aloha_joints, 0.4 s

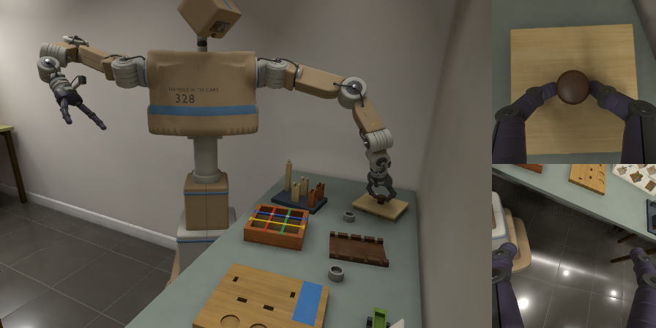R joints 67 131 -66 140 -35 37 137, 228 -367 382, 46 58 -67, 89 -33 32, 126, tips 0 -74 146, 0 74 147. L joints 69 69 -125 62 -57 -6 -46, 152 714 53, -33 37 -87, 74 67 1, 31, tips 0 23 145, 0 -24 146. Torso joints 616. Base. Camera 1258 63 596, -94 8 -33, 8 100 1
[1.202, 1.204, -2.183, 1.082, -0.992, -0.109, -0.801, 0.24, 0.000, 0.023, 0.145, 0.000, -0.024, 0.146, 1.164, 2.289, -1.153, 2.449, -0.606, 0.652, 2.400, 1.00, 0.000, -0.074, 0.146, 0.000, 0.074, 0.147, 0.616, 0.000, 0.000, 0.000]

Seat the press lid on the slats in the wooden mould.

[1.254, 1.245, -2.174, 1.131, -1.038, -0.141, -0.813, 0.12, 0.000, -0.006, 0.132, 0.000, 0.016, 0.124, 1.164, 2.291, -1.154, 2.449, -0.605, 0.653, 2.399, 1.00, 0.000, -0.074, 0.146, 0.000, 0.074, 0.147, 0.616, 0.000, 0.000, 0.000]
